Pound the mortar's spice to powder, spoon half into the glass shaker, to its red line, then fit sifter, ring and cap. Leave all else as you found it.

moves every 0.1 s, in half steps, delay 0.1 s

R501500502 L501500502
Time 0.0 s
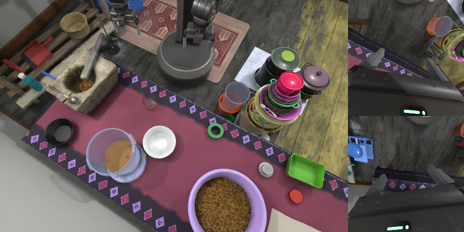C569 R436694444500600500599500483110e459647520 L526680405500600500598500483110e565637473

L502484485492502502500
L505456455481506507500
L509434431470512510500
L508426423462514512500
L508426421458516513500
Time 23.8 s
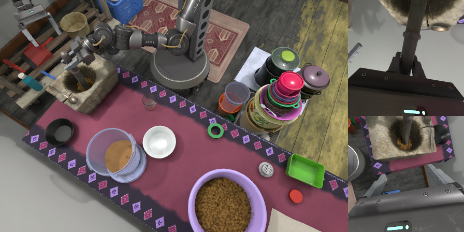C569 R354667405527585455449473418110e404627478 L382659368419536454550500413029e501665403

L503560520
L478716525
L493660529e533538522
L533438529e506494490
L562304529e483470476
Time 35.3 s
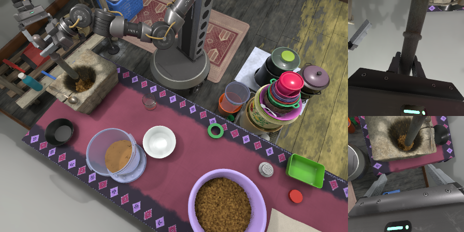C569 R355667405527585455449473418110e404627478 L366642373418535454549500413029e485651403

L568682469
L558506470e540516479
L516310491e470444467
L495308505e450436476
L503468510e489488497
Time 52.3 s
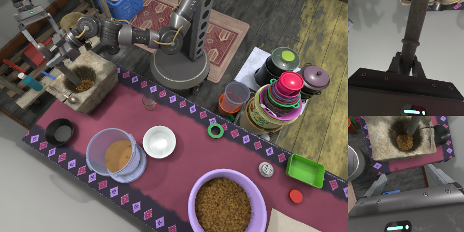C569 R355667405527585455449473418110e404627477 L374643360418535454550500413029e493652395

L528702550
L535570555
L523338525e478464481
L515284502e458434466
L514412505
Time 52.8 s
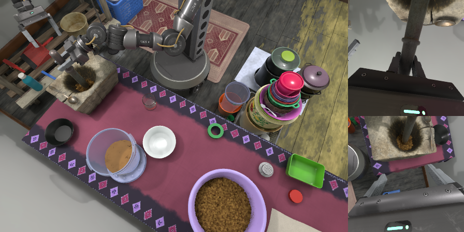C569 R355667405527585455449473418110e404627478 L377654365419535454550501413029e497658398

L515624517
L517720524
L514578529
L504334522e457454485
L502280514e439432473
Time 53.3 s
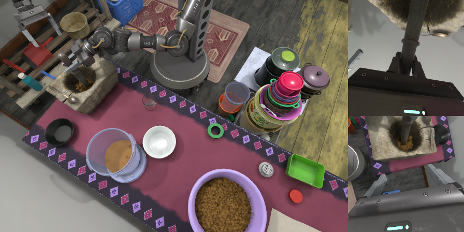C569 R355667405527585455449473418110e404627478 L380668369418535454550500413029e502664401

L505376511
L505478505
hold
hold
L543492466
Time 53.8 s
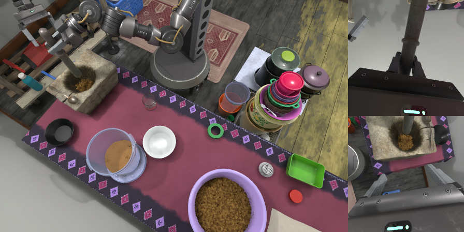C569 R355667405527585455449473418110e404627478 L379641370419535454550500413029e495656398

L570514438
L547612460
L490712523
L471614553
L486384541
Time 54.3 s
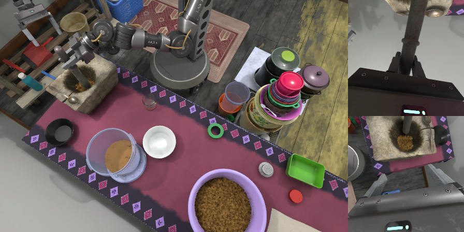C569 R356666405527585455449473418110e404627478 L385661363418534454549501413029e505664399

L512280513e443438472
L520350513e462458481
L509562516e514514507
L482720526e537554536
L500662529e536544526
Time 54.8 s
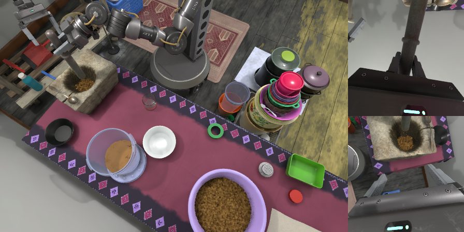C569 R356666406527585455449472418110e404627478 L384644369418534454549501413029e499660399

L538438525e510498491
L567290517e486468473
L572324514e488480485
L546472508
L482626496
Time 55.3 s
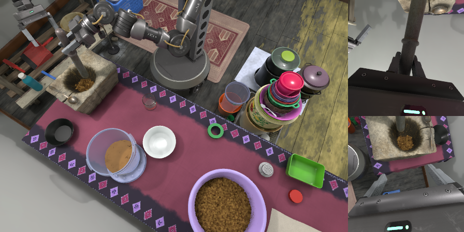C569 R355666406527585455449473418110e404626478 L391642373419535454550500413029e503663400

L436712486
L447586494
L480354510
L505272519
L512374522
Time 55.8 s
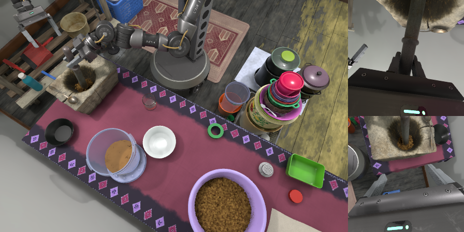C569 R354668405527585455449473418110e404627478 L383657371419535453550500413029e503664401

L493576512
L468716496e529538523
L477658508e516526521
L506432540e479484497
L525288572e453456486
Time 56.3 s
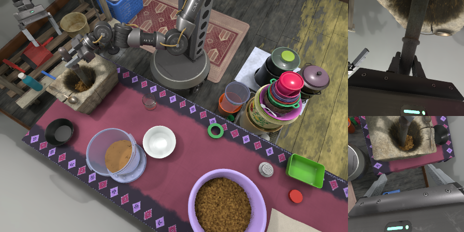C569 R355667405527585455449473418110e404627478 L380669373419534453550499413029e502666403

L530330573e462466489
L517490539e502500499
L491654475e538534509
L479686431e534532512
L485518450e491490496
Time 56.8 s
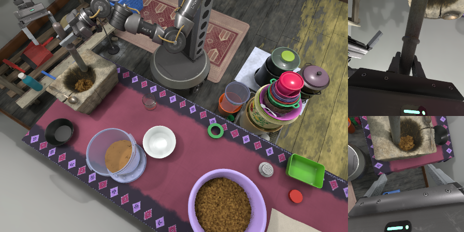C569 R355666406527585455449472418110e404627478 L382652382418534453550500413029e500662401

L492310494e441442481
L496292524e436442486
L501438518
L493640489
L487710466
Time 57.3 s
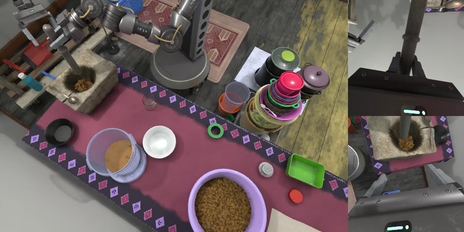C569 R355666406527585455449472418110e404627478 L379642377419535454549500413029e495658400

L477556492
L462324537e420436496
L457294570e409426500
L475418554
L515624500
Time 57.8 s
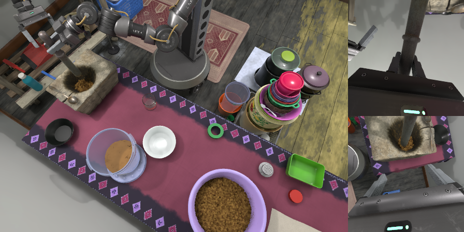C569 R355667405527585455449473418110e404627477 L372643378419535453550500413029e489655401

L548696448
L546554448e543522484
L512330482e470450473
L490294509e443434480
L495420512
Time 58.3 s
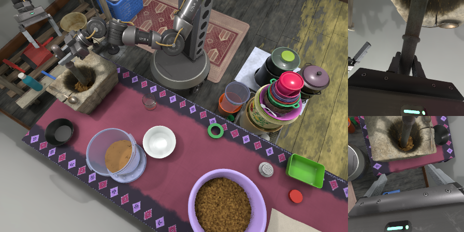C569 R355667404527585456449473418110e404627477 L376654372419536454550500413029e496658400

L512632491
L522712465
L498562461e500502500
L457326478e423416477
L437296496
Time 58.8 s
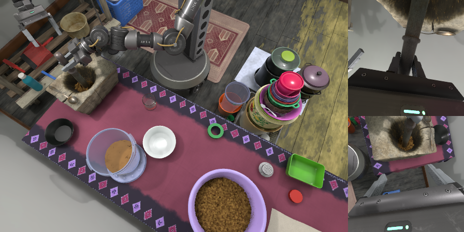C569 R355667404527585455449473418110e404627478 L376667368419535454549500413029e498661401

L455412508
L518622514
L568698513
L570552506e554542494
L531326500e483456469
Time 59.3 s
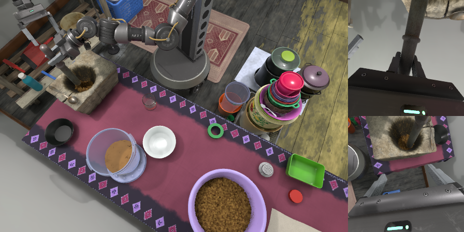C569 R355667406527585455449473418110e404627478 L372664369419536454550500413029e494659401

L504288499e453434471
L504426507e481476493
L520636507e543548513
L536712495e564570522
L530562471e525514493
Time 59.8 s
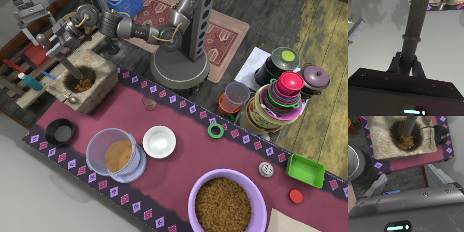C569 R355666406527585455449473418110e404627478 L376649369418534454549501413029e496656398

L503326448e458430459
L488300441
L490422463
L505626519
L517694557
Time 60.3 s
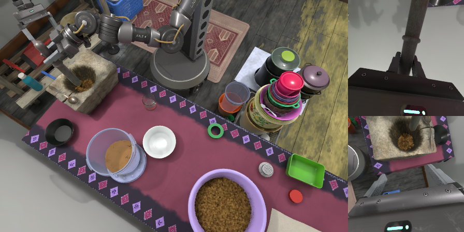C569 R355666406527585455449473418110e404627478 L377643359419535454549500413029e495652394

L522542560
L518322528e468458482
L516294500e458436466
L516428504
L511638520
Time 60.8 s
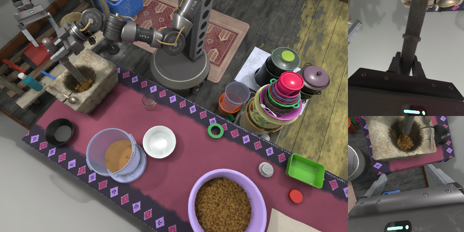C569 R355666406527585455449473418110e404627478 L380641366419535454550500413029e496655396

L510710530
L506554531
L499318519e448448483
L499290511
L505386509
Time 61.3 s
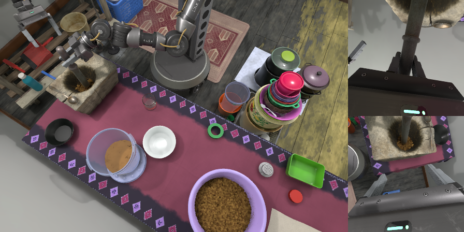C569 R355667405527585455449473418110e404627478 L380654370419535454550500413029e500660398

L505480505
L503484497
hold
hold
hold
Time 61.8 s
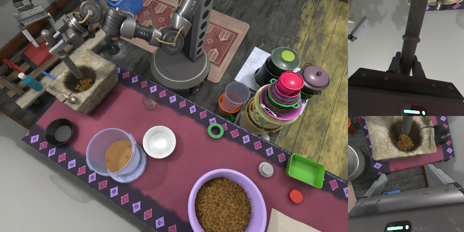C569 R355667405527585455449473418110e404627478 L380641370419535454550500413029e496656397

L506490507
L506494500
L538498473
L576506444
L558582462
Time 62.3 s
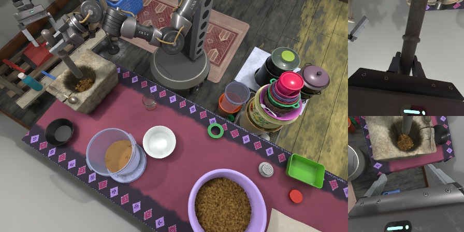C569 R355667405527585455449473418110e404627478 L382641369418535454549501413029e497657397

L498680509
L461672546
L471474539
L499308519e438442477
L517306510
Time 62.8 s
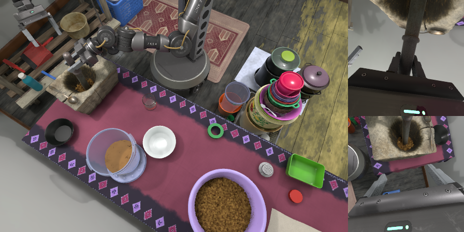C569 R354667405527585455449473418110e404627478 L383664368419535454550501413029e504665401

L517468516
L488668524
L482708526
L514542529
L551334528e486474479
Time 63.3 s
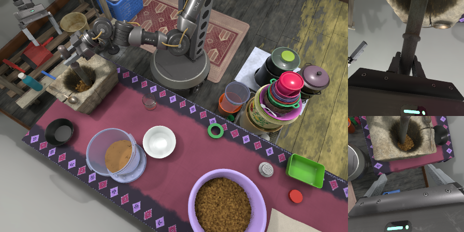C569 R355667405527585455449473418110e404627478 L382666372418534454550501413029e504665402

L568300529e484472479
L563402525
L510568506
L455690479
L441668472
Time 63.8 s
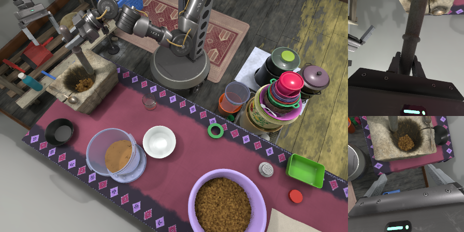C569 R356666406527585455449472418110e404626478 L392644377418533454549501413029e506664399

L465450493
L493288514
L511308524
L503484518e489492497
L477668498e526530512
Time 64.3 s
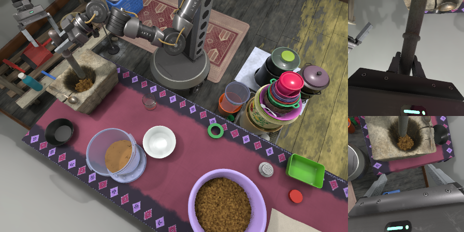C569 R355666405527585455449473418110e404627478 L384640374419535453550500413029e498659400

L468712490e523536525
L489528520e490500511
L508322562e450458491
L516306583e448458491
L514426558
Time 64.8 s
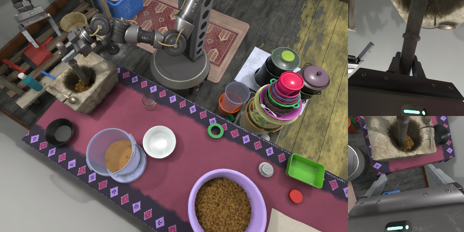C569 R355667404527585455449473418110e404627478 L380654377419535453550500413029e499661401

L502624491
L494698431
L496560439e510506499
L493336483e451446480
L493294519e438440484
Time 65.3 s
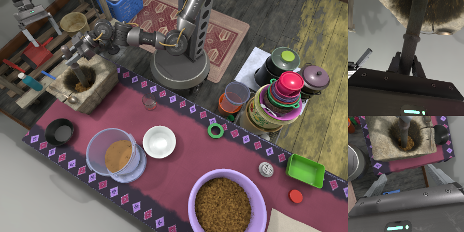C569 R355667404527585455449473418110e404627478 L380666374419535453550498413029e502663401

L499422519
L498632492
L493712465
L477566483
L457330524e420430495
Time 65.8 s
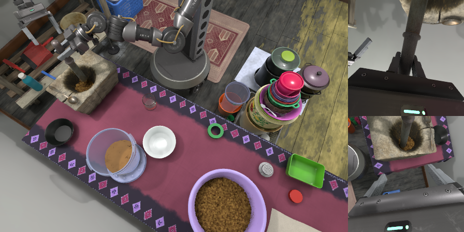C569 R355666406527585455449472418110e404627478 L377665374419535454550501413030e499662401

L447300558
L467416546
L516622504
L557700458
L556562454e551526482
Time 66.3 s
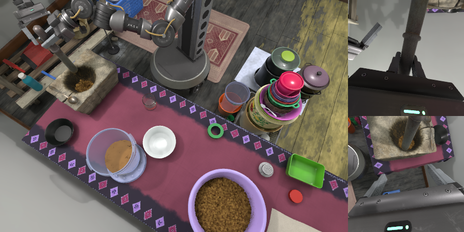C569 R355666407527585454449472419110e404627478 L369648379418534453549500413029e489655402

L518336481e475452469
L493294506e446436477
L499424511
L515630494
L527712468
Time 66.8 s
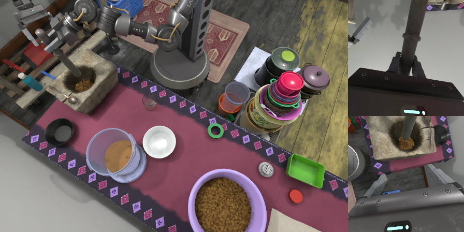C569 R355666406527585455449472418110e404627478 L375642374419535454549500413029e492654398

L504562460e506502498
L463330469e429416475
L442298484
L458418497
L516624514
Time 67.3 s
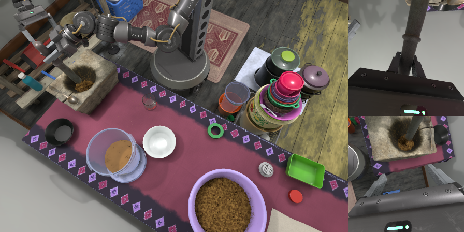C569 R355667405527585455449473418110e404627478 L370643365419535454550500413029e489650397

L564700522
L565550520e551544499
L531332508e484460471
L508296498e457436470
L507428504e483476492
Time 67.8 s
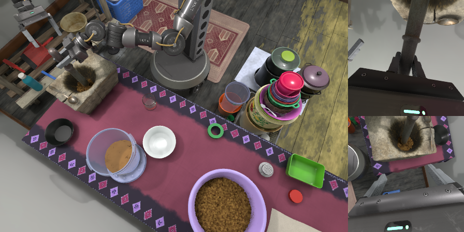C569 R355667404527585455449473418110e404627477 L376653367419535454550500413029e496657397

L521638509e543548515
L534712503e564570524
L533558477e529516494
L513326449e468436459
L506298436
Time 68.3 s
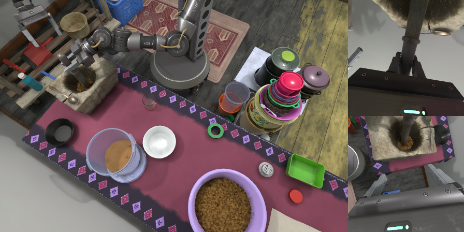C569 R355667405527585455449473418110e404627478 L380666367418535454549502413029e503662398

L501428465
L500626516
L503694559
L510544561
L515324531e464458483
